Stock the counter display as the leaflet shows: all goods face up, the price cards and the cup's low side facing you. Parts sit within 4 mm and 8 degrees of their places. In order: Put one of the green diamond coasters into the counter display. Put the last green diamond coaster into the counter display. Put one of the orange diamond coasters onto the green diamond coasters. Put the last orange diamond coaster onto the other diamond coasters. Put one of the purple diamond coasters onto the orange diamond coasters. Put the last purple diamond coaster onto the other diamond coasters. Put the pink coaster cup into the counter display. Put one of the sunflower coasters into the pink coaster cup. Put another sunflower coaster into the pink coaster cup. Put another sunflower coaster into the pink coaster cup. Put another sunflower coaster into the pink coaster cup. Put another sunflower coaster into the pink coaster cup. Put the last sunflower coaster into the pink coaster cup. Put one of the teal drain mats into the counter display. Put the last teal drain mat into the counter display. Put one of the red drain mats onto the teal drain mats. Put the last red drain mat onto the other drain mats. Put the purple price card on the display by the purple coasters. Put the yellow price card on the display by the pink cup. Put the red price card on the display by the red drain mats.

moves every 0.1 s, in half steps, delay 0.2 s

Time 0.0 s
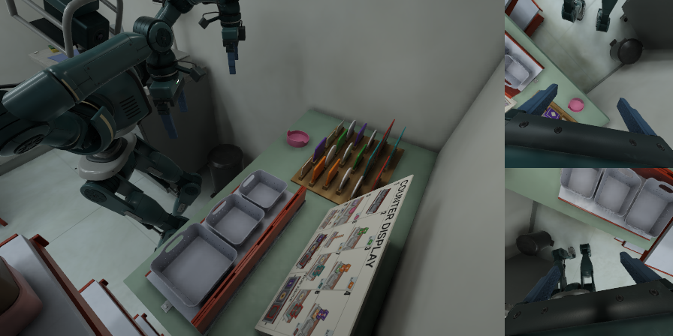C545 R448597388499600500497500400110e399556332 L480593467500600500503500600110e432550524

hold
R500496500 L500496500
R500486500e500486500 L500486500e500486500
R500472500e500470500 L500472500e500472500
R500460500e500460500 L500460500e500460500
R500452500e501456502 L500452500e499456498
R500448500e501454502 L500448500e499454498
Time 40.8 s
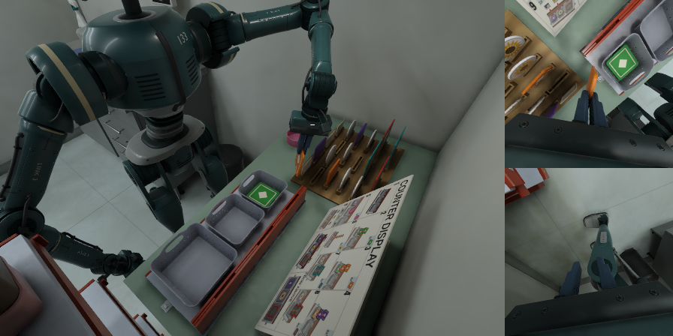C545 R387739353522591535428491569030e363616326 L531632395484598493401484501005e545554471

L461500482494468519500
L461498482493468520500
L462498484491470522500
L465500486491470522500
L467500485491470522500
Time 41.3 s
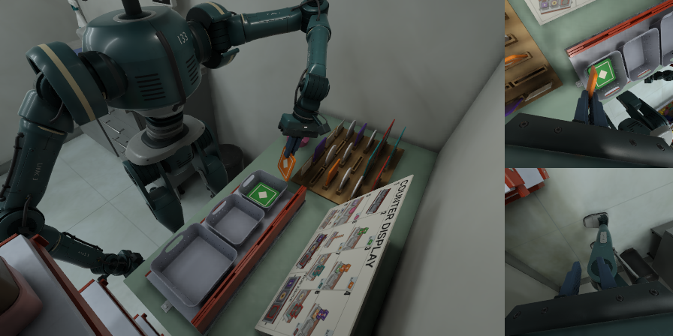C545 R387739353522591535428491569030e363616326 L520632390471594481410466473005e545557473

L466498483489470523500
L466496483489472523500
L467496485489472523500
L468496484489470523500e497508514
L468500484489470523500
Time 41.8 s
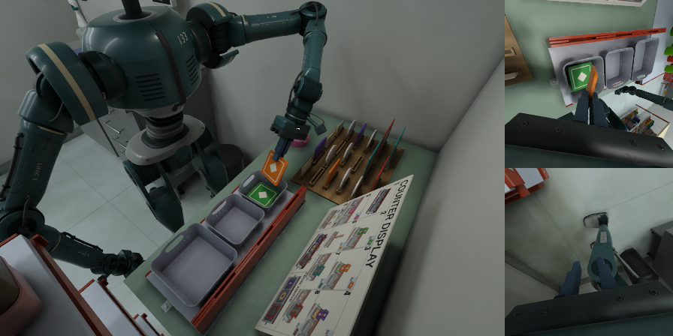C545 R387739353522591535428491569030e363616326 L511632386460584464429446455005e545561478

L468506484491472522500
L472516487493476520500
L481530490494484513500
L492540495496492506500
L497528499
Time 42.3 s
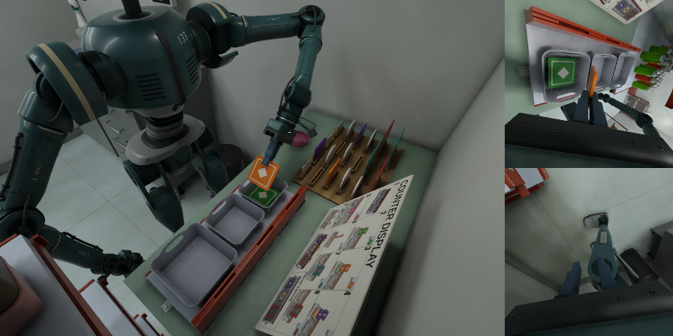C545 R387739353522591535428491569030e363616326 L503634382456572447454431445005e545565479

L501510502
L501500502500500500500
L500500500
L500504500
L500518500
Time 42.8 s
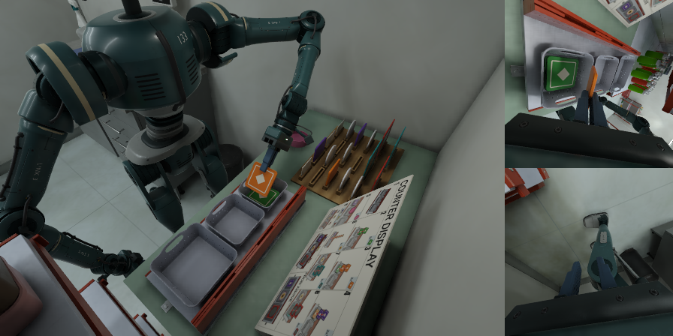C545 R387739353522591535428491569030e363616326 L503639382456571445456429445005e545567478

L502536499502500499500
L501548497
L499548498503498501500
L500542500
L500534500
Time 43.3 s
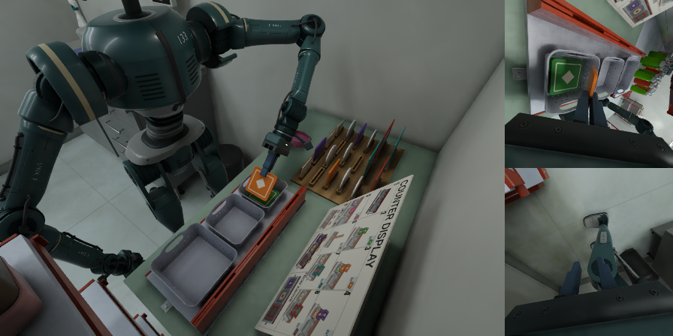C545 R387739353522591535428491569030e363616326 L503647382456571445456430444005e545571475

L502518499
hold
hold
hold
L500502500500500500510
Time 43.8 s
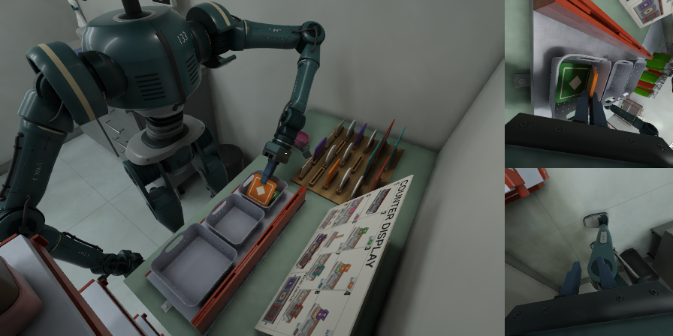C545 R387739353522591535428491569030e363616326 L503652381456571445457430444005e545574474

L500502500500500500509
hold
L500500500
L516500520
L543498557
L548484565
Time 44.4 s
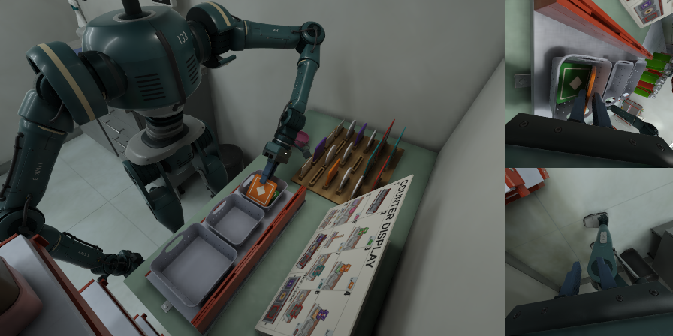C545 R387739353522591535428491569030e363616326 L503652382456571445457429444014e545574476

L529462538500500500500
L511446511
L503440503
L503454503
L501478502
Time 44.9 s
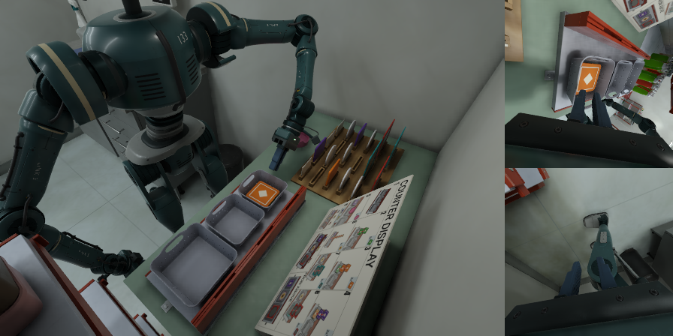C545 R387740353522591535428491569030e363616326 L511644392456571445457430443014e541570490

hold
hold
L500500500
L507500502501506497510
L516500503501514491500
